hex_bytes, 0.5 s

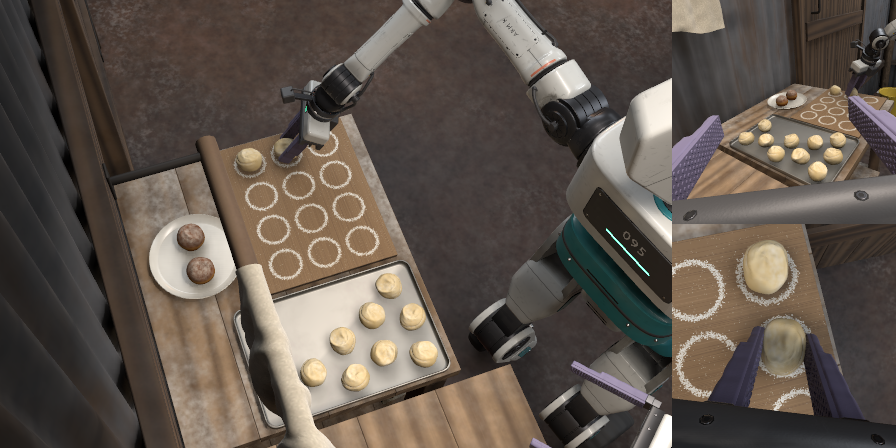R -49 1603 982, -42 91 1, 3 0 100, 40. L 387 1324 356, -84 13 53, 53 -6 85, 128. Base. Camera 1639, 3 89 45, 100 -3 0

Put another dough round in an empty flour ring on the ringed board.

7E180D85580080080081B800800800800800800000800800800
